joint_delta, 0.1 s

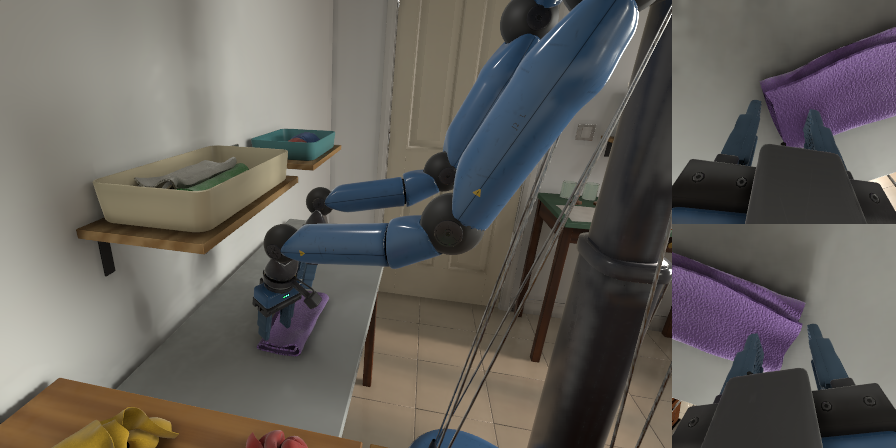R joints -9 17 63 6 -70 -23, 559 -114 60, 17 13 -98, 51 -86 -3, 50. L joints -10 17 63 6 -70 -22, 557 108 60, 16 -13 -98, -51 -86 3, 48. Torso joints 841. Base. Camera 277 789 577, 20 -92 -35, -98 -22 2

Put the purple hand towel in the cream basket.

R505491513512495575500 L503491514508495583503 B500500500
